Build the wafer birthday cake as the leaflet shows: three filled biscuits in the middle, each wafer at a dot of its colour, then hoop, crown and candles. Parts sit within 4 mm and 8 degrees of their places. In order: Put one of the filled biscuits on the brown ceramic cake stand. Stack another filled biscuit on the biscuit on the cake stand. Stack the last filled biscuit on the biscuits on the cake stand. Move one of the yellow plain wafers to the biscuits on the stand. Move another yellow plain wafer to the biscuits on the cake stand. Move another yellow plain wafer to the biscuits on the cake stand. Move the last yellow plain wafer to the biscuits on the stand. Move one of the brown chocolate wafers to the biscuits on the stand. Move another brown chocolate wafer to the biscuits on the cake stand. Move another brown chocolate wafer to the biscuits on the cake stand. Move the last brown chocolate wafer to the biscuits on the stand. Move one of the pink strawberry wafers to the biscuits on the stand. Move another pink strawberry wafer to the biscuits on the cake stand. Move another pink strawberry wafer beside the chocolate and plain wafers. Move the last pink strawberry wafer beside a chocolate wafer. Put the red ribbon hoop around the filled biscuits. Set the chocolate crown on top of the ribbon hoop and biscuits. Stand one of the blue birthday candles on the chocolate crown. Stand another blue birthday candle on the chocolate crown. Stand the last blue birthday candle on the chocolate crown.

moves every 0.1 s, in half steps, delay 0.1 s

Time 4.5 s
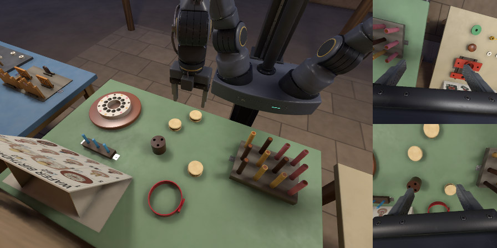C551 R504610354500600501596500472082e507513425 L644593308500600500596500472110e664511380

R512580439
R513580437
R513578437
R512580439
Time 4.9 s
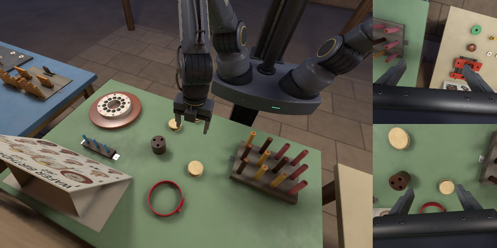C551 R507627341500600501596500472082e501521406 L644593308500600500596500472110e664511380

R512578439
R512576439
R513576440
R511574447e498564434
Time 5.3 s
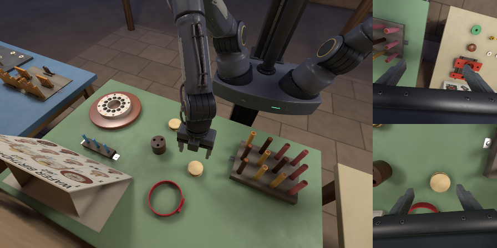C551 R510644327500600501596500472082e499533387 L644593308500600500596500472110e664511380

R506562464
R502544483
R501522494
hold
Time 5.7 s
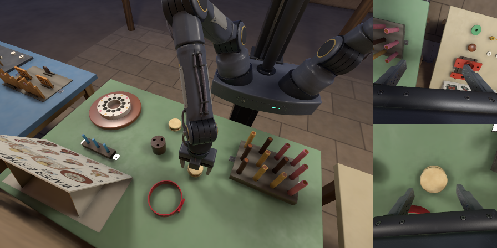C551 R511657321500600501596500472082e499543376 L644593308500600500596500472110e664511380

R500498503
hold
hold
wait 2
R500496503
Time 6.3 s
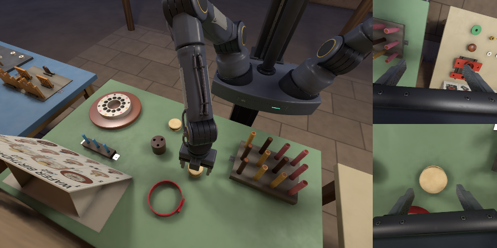C551 R511657321500600500596500472082e499544376 L645593308500600500596500472110e664511380

hold
hold
hold
R502512512
R501526520
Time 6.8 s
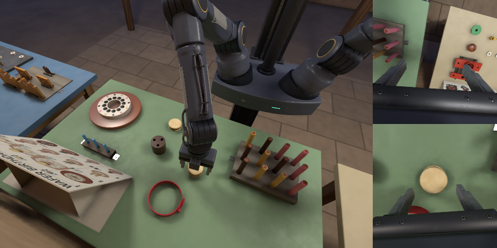C551 R511657321500600500596500472082e499544376 L645593308500600500596500472110e664511380

R500532516
R501530507
R501518502
hold
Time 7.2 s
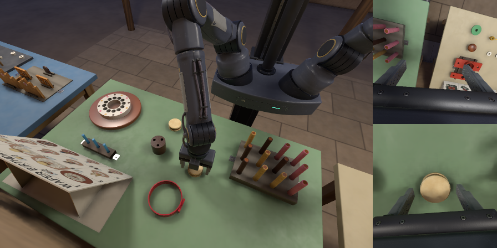C551 R511663323500600501596500472082e499546374 L645593308500600500596500472110e664511380

hold
R500498503498500501473
hold
hold
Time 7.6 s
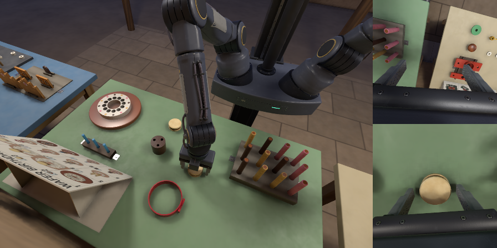C551 R511664323500600500596500472081e499546374 L645593308500600500596500472110e664511380

hold
hold
hold
R501496502
R501480502
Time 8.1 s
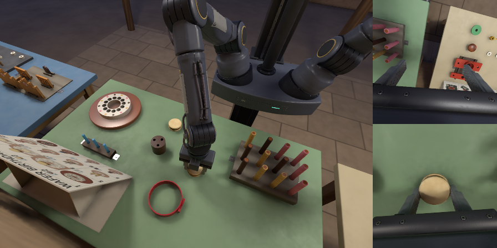C551 R511664323500600500596500472057e499546374 L645593308500600500596500472110e664511380

R500458503
R491438508
R478428518
R457444536
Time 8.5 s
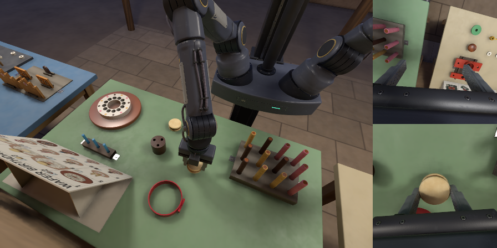C551 R510654324499600500596500472057e499541378 L645593308500600500596500472110e664511380

R435468551
R420488563
R415496567e460492559
R415500567
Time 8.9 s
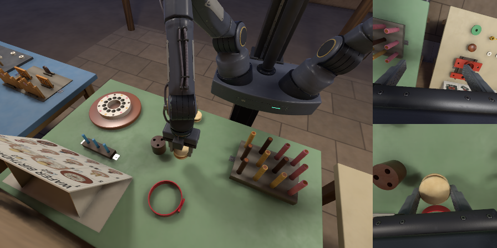C551 R496648335500600500596500472057e494535390 L644593308500600500596500472110e664511380

R414498568
R413498567
R414498568
R415500567
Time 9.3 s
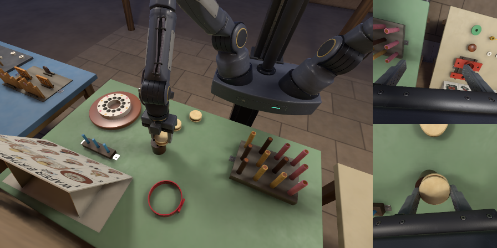C551 R477648349500600500596500472057e487533402 L644593308500600500596500472110e664511380

R415498567
R414498566
R414498568
R415498567
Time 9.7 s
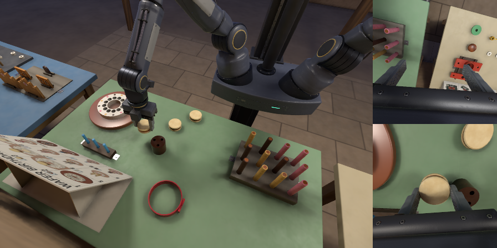C551 R458648362500600500596500472057e483534412 L644593308500600500596500472110e664511380

R415498567
R417498566e475520539
R417498566
R415498567
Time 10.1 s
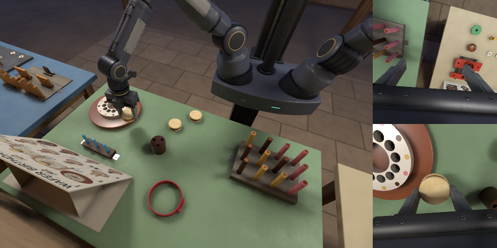C551 R440648376500600500596500472057e478536421 L644593308500600500596500472110e664511380

R415500567
R420500563
R428502557
R452514537
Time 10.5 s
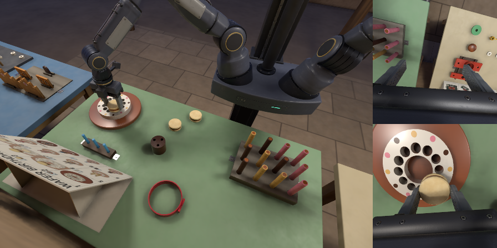C551 R422648390500600500596500472057e473542427 L644593308500600500596500472110e664511380

R475524520
R492516509
R498504504
hold
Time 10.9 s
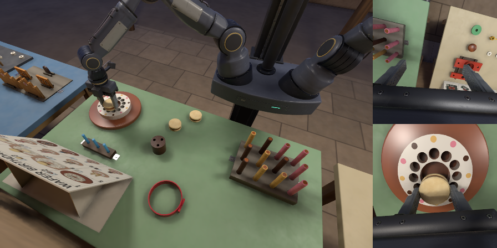C551 R416652394500600500596500472057e470547429 L644593308500600500596500472110e664511380

hold
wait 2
R504496499
hold
hold
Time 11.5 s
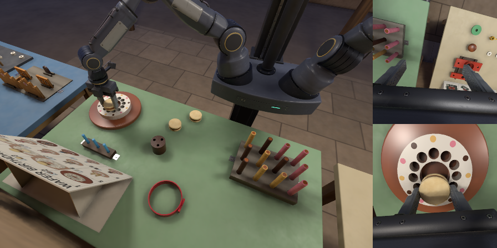C551 R417652393500600500596500472057e470547428 L644593308500600500596500472110e664511380

hold
R504498507
R507498512
R508498516
R508498516
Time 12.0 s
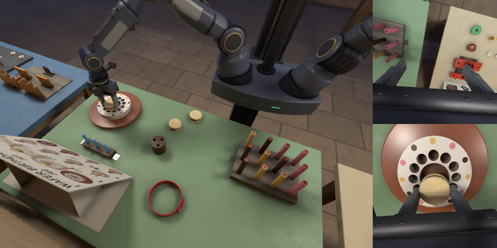C551 R417652394500600500596500472057e470546429 L644593308500600500596500472110e664511380

R507498518
R507500515
R506504511
R504508505
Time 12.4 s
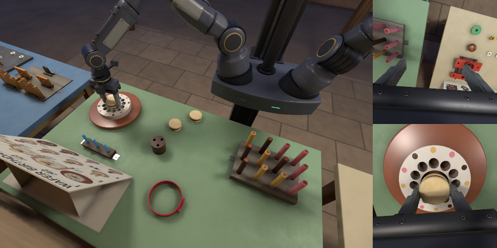C551 R418652398500600500596500472057e471545431 L644593308500600500596500472110e664511380

R501512502
R502512499
R503506500
R501500502500500500500
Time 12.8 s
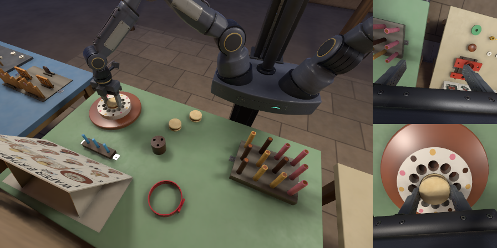C551 R419655398500600500596500472057e470546431 L644593308500600500596500472110e664511380

hold
hold
R503498500500500500525
hold
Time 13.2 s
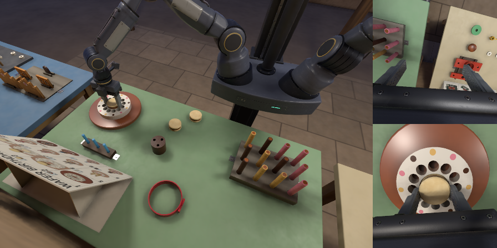C551 R419655398500600500596500472057e470547430 L644593308500600500596500472110e664511380

hold
hold
hold
hold
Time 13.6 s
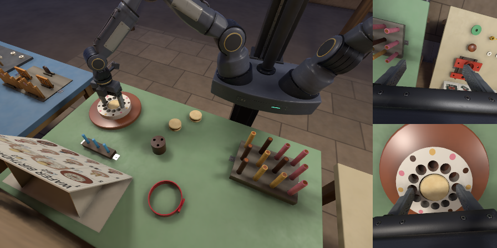C551 R419655398500600500596500472082e470547430 L644593308500600500596500472110e664511380

R501496502
R504482502
R512466498
R532468492
R555478485
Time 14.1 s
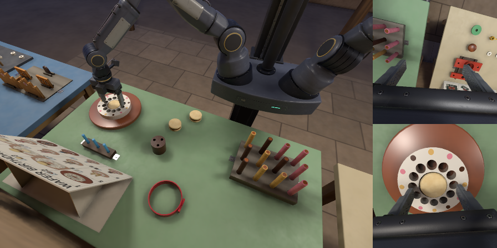C551 R420651397500600500596500472082e472544431 L644593308500600500596500472110e664511380

R580488478
R595496474e530460496
R601500471
R605500470
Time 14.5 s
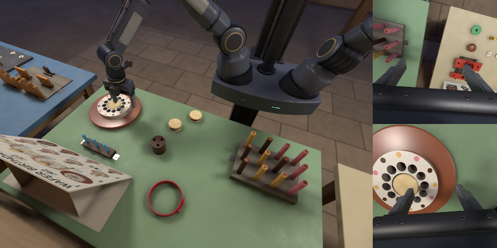C551 R437649393500600500596500472082e478536430 L644593308500600500596500472110e664511380

R605500470
R602500470
R601500471
R601498471
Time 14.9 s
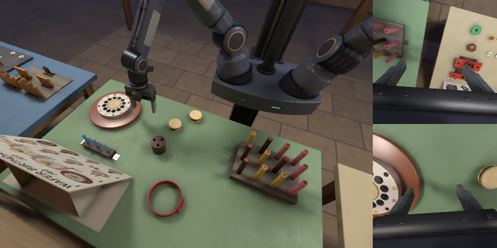C551 R459650386500600500596500472082e484529426 L644593308500600500596500472110e664511380

R604500472
R599500473
R593500475
R583504478e512496474
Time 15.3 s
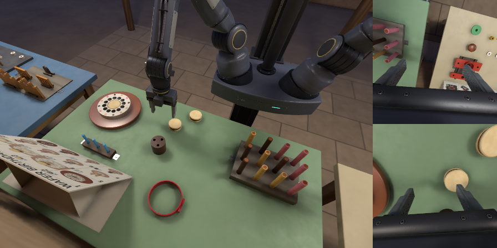C551 R481650380500600500596500472082e490524420 L644593308500600500596500472110e664511380

R557514484
R531522493
R512516498
R504506502
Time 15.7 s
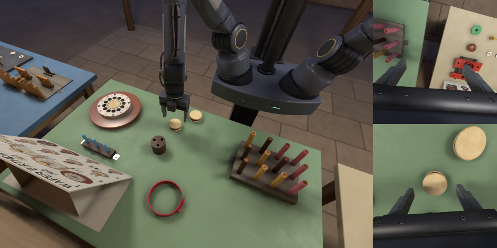C551 R491653377500600500596500472082e491525414 L644593308500600500596500472110e664511380

hold
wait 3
R498500501
hold
hold
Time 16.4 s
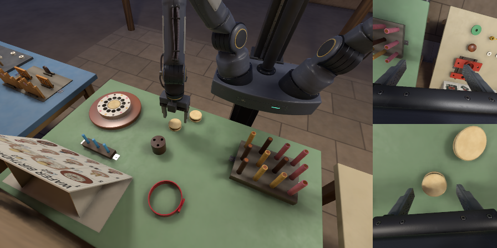C551 R491654377500600500596500472082e491525414 L644593308500600500596500472110e664511380

hold
R500510500
R499524498
R499536498
R497538500
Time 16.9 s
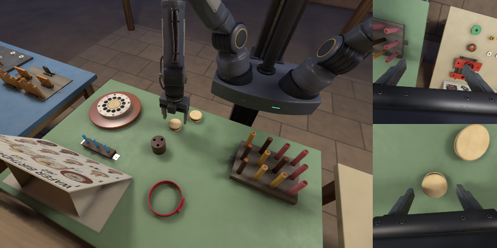C551 R491656377500600500596500472082e490527411 L644593308500600500596500472110e664511380

R498532501
R501524502
R501512502
hold
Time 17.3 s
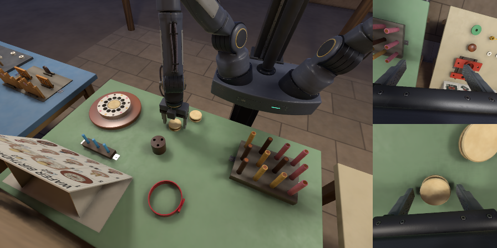C551 R490663377500600500596500472082e487532405 L644593308500600500596500472110e664511380

hold
hold
R501498502500500500473
hold
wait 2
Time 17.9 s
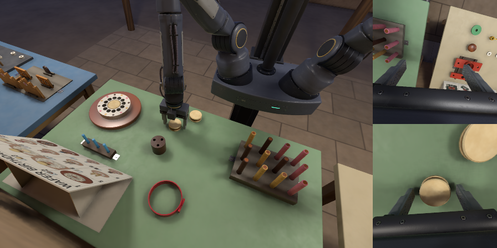C551 R490664377500600500596500472074e487532405 L644593308500600500596500472110e664511380

hold
hold
R500490503
R498470504
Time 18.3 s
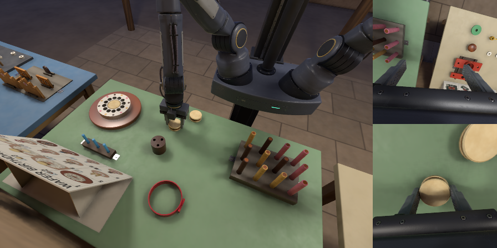C551 R490664377500600500596500472057e487532405 L644593308500600500596500472110e664511380

R484458508
R460458515
R433466522
R412474528
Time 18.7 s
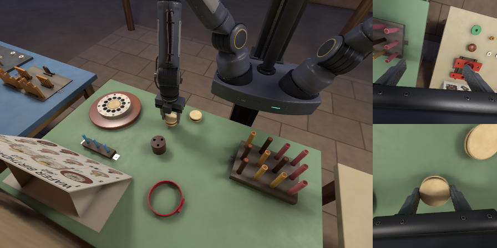C551 R484656379500600500596500472057e488528413 L645593308500600500596500472110e664511380

R400480533
R397482536
R400482536
R397480536
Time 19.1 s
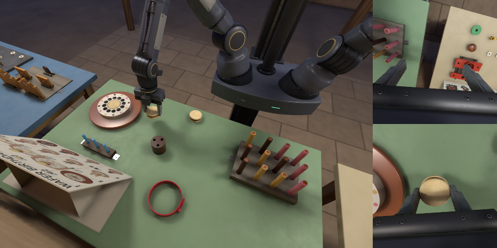C551 R463652385500600500596500472057e485528424 L644593308500600500596500472110e664511380

R399480534e477520532
R399480534
R397480536
R399480534
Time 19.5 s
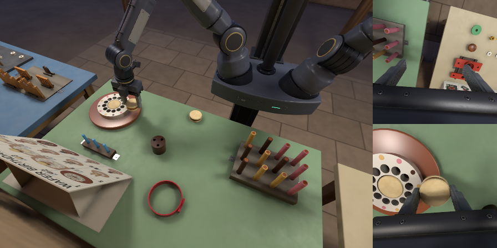C551 R441648392501600500596499472057e481532430 L644593308500600500596500472110e664511380

R407488532
R419498528
R441514520
R466528512
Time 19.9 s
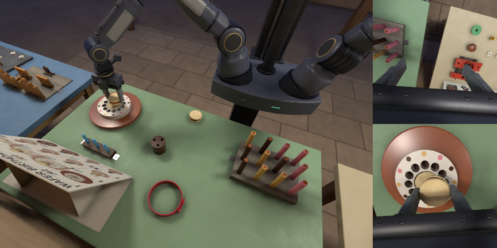C551 R422646398501600500596499472057e475540432 L644593308500600500596500472110e664511380

R489528506
R498512501
R501502502
hold
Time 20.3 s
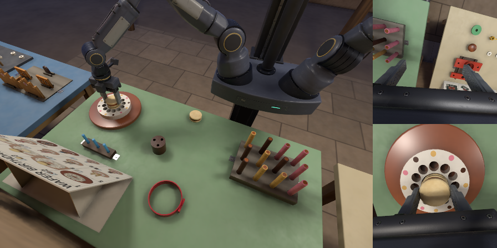C551 R419651399500600500596500472057e471545432 L644593308500600500596500472110e664511380

hold
hold
R503496500
hold
R503496500
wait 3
R503502503
R503506503
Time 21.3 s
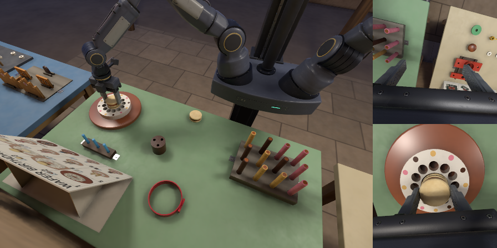C551 R419651399500600500596500472057e472544432 L644593308500600500596500472110e664511380

hold
R501500502
hold
hold
R503498500500500500525
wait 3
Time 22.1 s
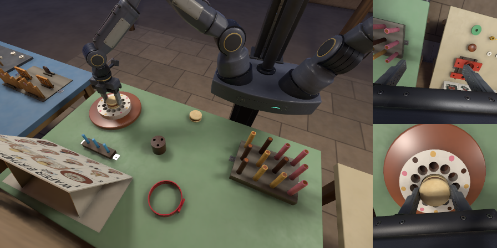C551 R419652399500600500596500472057e471545432 L644593308500600500596500472110e664511380

R501498502
hold
hold
hold
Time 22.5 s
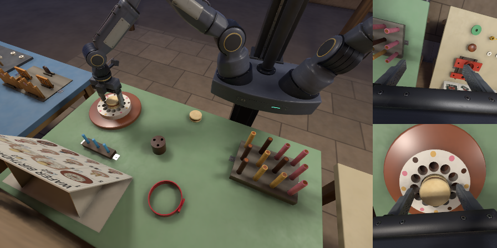C551 R419652399500600500596500472082e471545432 L644593308500600500596500472110e664511380

R501494502
R503478500
R506462501
R520456499
R540460498
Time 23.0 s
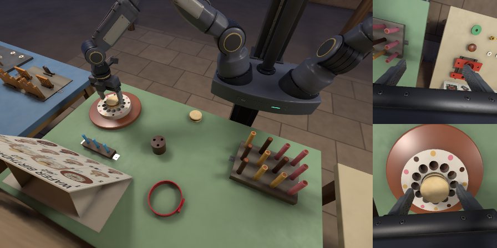C551 R419648399500600500596500472082e473543432 L644593308500600500596500472110e664511380

R567478497
R591494495
R606504493e538458505
R609506491e537462504
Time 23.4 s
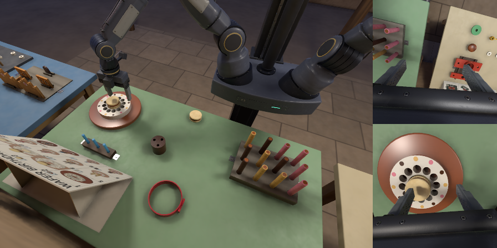C551 R432644398500600500596500472082e480533433 L644593308500600500596500472110e664511380

R607506492
R609506491
R609506491
R607506492
